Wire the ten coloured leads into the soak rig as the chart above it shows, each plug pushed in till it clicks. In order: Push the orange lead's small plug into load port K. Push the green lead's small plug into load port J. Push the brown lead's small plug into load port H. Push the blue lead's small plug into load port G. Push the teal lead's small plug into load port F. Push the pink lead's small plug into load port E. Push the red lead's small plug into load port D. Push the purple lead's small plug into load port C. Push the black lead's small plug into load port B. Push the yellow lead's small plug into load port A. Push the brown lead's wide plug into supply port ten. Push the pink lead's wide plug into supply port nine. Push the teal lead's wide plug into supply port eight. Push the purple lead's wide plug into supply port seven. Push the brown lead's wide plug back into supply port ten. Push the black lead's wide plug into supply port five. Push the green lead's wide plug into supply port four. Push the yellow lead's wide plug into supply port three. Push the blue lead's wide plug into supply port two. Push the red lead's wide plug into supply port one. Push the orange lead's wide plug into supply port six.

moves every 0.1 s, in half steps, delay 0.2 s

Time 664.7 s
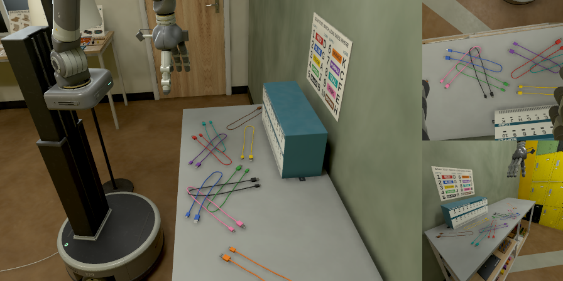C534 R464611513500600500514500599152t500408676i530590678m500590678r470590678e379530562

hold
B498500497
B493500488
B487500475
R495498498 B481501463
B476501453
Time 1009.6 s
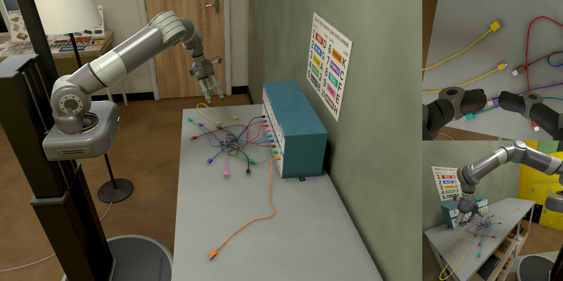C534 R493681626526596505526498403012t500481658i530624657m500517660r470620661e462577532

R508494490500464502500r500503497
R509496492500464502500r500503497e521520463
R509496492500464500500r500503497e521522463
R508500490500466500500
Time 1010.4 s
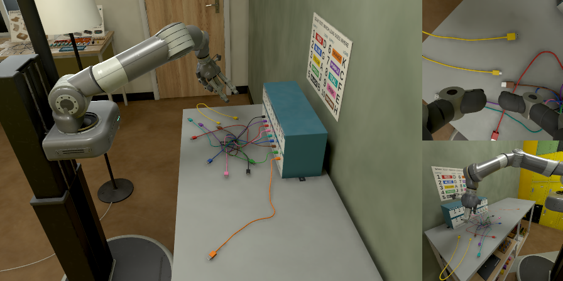C534 R496679623519597517573498432012t500481658i530624657m500517660r470616665e469583517

R508508490500464500500
R510512490500466502500
R510514492500466502500r500506495
R509518492500464500500e512542481
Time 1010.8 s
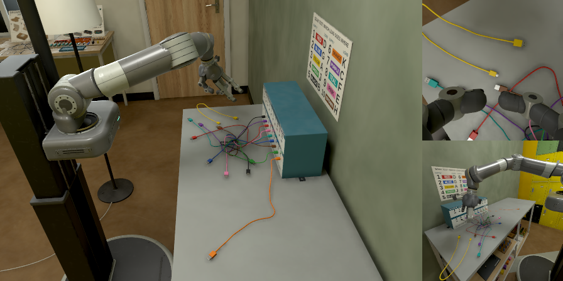C534 R498680621514597522589497455012t500481658i530624657m500517660r470616665e472589511

R509520492500464500500e512548481
R510524492500466500500r500505496
R510528492500466500500r500505496
R508532490500464500500r500505496
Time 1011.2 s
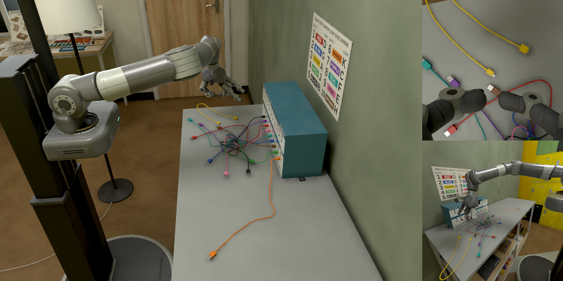C534 R500684619507597525598498482012t500481658i530624657m500517660r470618663e475599507

R509534492502464500500r500504496
R509538492502464500500
R510542492500466500500r500503497
R509544492500466500500
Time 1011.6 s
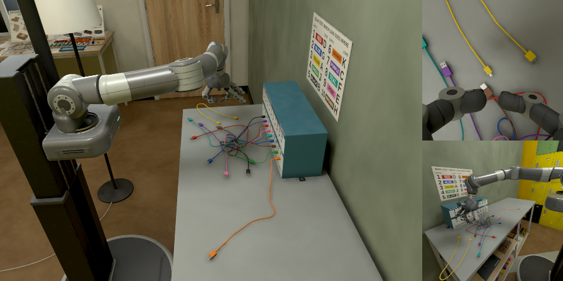C534 R502691617500597526600498510012t500481658i530624657m500517660r470623659e477608505

R509550492500464500500
R509554492500464500500r500504496
R507558494500468500500e497552515
R505560495500472498500e494556511
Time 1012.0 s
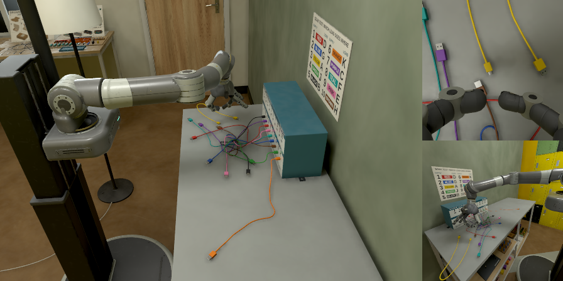C534 R504701615492597525593498537012t500481658i530624657m500517660r470622659e477619506

R503554497500476498500r500503497e493546514
R502542500500484500500e495526515
R500524498r500503497e497514503
R502506498e500504498
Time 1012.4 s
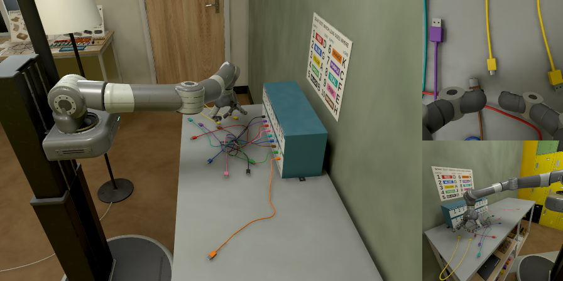C534 R505713614487597522582498557012t500481658i530624657m500517660r470622660e476630509

R502498498500500498500
Rr500503497
R500496502500502500500
R500476500500510500500
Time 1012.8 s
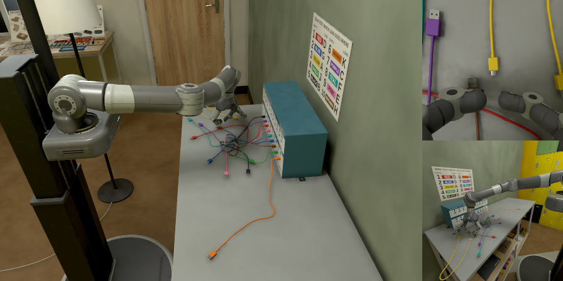C534 R505717614486597522580498560012t500481658i530624657m500517660r470621660e476632510

R498452500500520500500r500503497
R496438501500528500500
R495436503500534500500r500503497
R495440505500536500500r500503497
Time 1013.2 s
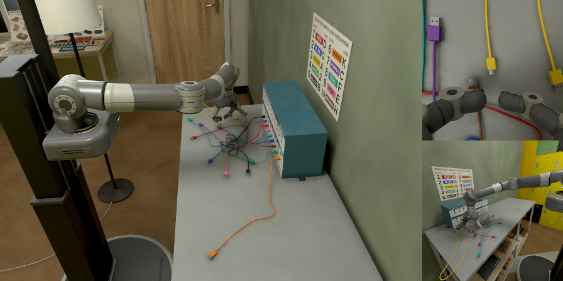C534 R505713614487597522583498555012t500481658i530624657m500517660r470620661e476628508

R495446505500536502500r500506494
R493452506500536502500e500460492
R493456508500536500500
R493460508500536500500
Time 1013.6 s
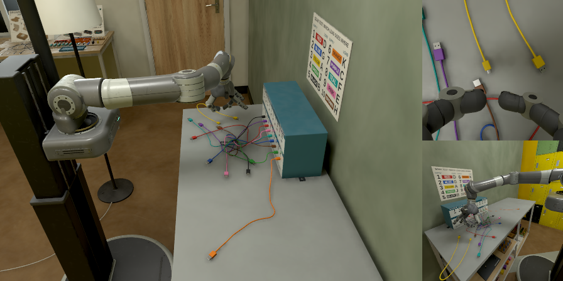C534 R504698615495597525596498528012t500481658i530624657m500517660r470618663e477616505

R491464506500536500500
R491466506500538500500
R493470508500538500500
R493472508500536500500
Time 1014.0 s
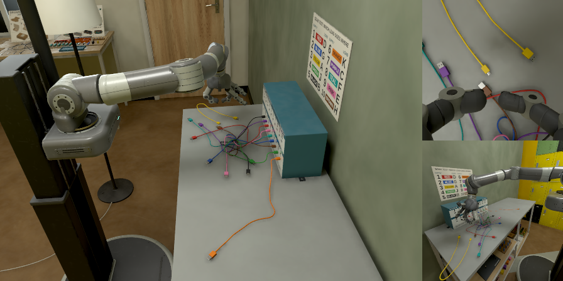C534 R503689617502597526600498499012t500481658i530624657m500517660r470619662e477606504

R493476508500536500500
R493480508500536500500
R495482505500536500500e489470517
R493484508500536500500
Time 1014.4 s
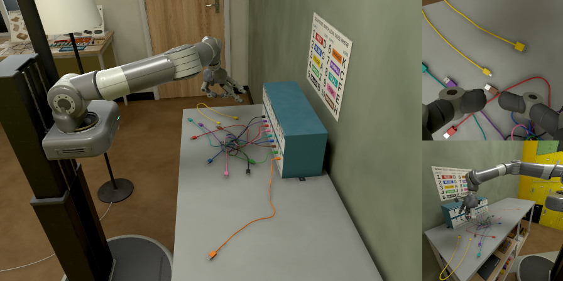C534 R502684618509597524596498474012t500481658i530624657m500517660r470619662e475595507

R493488508500536500500
R493490508500536500500
R493492506500536500500
R495494505500536500500
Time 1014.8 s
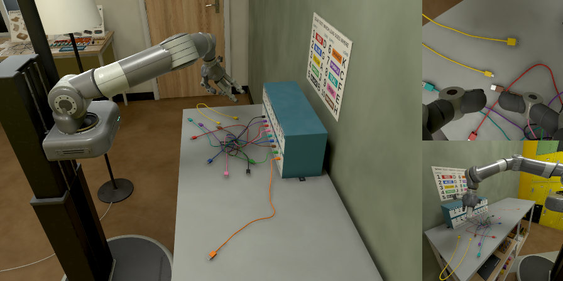C534 R500680620516596521583498444012t500481658i530624657m500517660r470619662e472588511

R493496508498536500500
R493498508498536500500
R493500508500536500500
R495504505500538500500e486490532
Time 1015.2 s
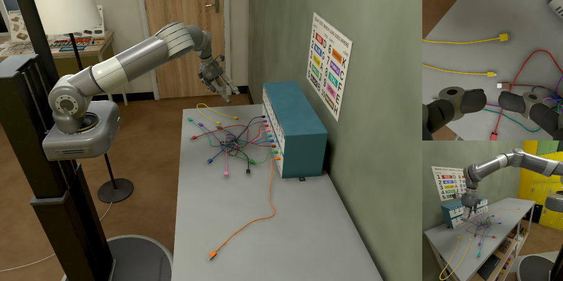C534 R499678621521597515564498423012t500481658i530624657m500517660r470619662e468582518

R495506507500538500500
R496508509500536500500
R493510508500536500500
R493512506498536498500
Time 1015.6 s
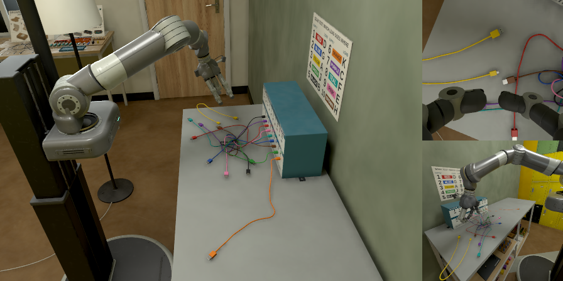C534 R498679623524597509538499408012t500481658i530624657m500517660r470619662e465579525

R493514508498536498500
R496518509500536500500
R493522508500536500500
R495526505500536500500
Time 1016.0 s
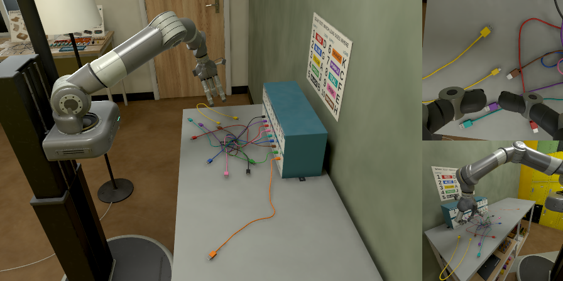C534 R497682624526597501511498401012t500481658i530624657m500517660r470619662e461578534

R495530507500536500500
R493534508500538500500e493528536
R493538508500538500500
R495544507500536500500
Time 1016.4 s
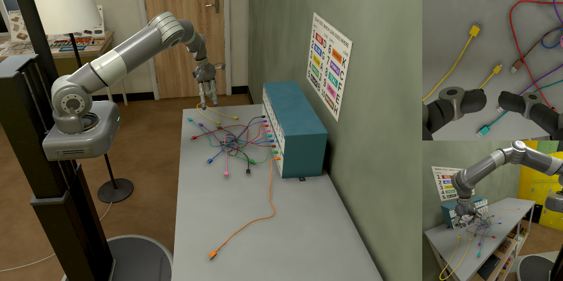C534 R496688626525597494482498402012t500481658i530624657m500517660r470619662e459581542

R495546507500536498500
R495550507500536498500
R495554507500536500500
R497560507500534500500
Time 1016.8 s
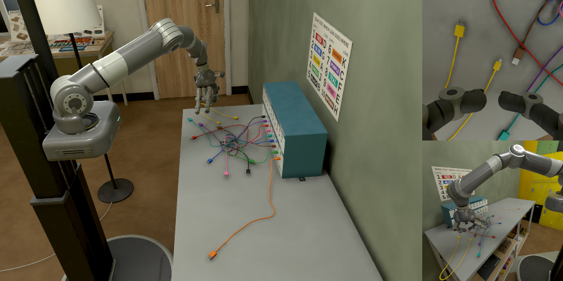C534 R494697627522597487454498411012t500481658i530624657m500517660r470619662e457588550

R497562505500530500500
R498556502500524500500
R500544500500516500500
R500524500
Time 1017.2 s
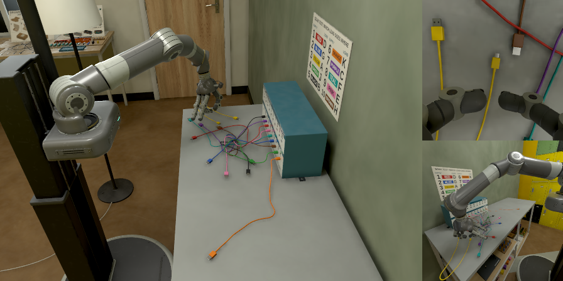C534 R493710628517597481432498426012t500481658i530624657m500517660r470619662e455599558

R498506500502502498500
hold
hold
R511514485t500503500m500497500
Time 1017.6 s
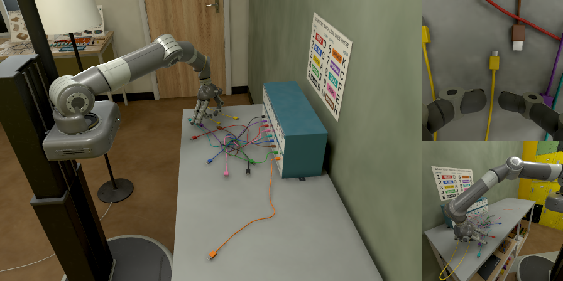C534 R493717629516597480427498432012t500481658i530624657m500517660r470619662e454604560

R521526473t500503499i500499501m500496499r500505496
R517526476500500502500t500502500i500501500m500498500r500506495
R508520488t500503499i500499501m500496498r500504496
R502516498t500499500i500500499m500500501r500503497
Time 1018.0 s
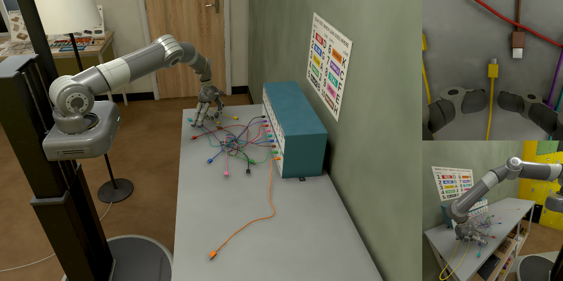C534 R495720626517596480427498432009t500483658i530624657m500515660r470619662e455605558

R500512500t500502499i500498501m500496499r500500499
R502506500t500500501i500504496m500502501r500502499
Ri500503497
Ri500503497r500499501
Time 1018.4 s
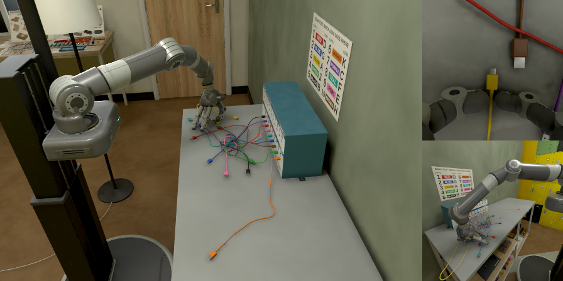C534 R497723624516597480427498432005t500484657i530620661m500512659r470624657e456607558

Rt500503501i500505496m500496501r500500501
Rt500504501
Rm500495500
Rt500504500m500496500
